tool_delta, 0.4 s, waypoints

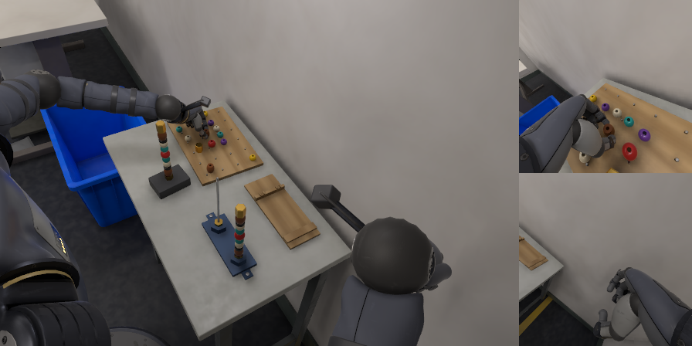R 216 510 266, 0 100 0, 78 0 62, 21, tips 16 22 106, 17 73 107, 6 44 74, -10 40 66, -22 39 59. L -125 861 961, 38 93 1, 0 1 -100, 10, tips 15 -28 124, 16 -62 125, 6 -44 71, -10 -40 63, -21 -39 57. Base. Camera 895, 5 74 67, 100 -6 0

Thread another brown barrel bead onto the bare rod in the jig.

R500500500500500500499t500501500i501500500m500500499r500500499l501499500 L527514440499500503490t501491498i501508498m500500496r500500497l500500497
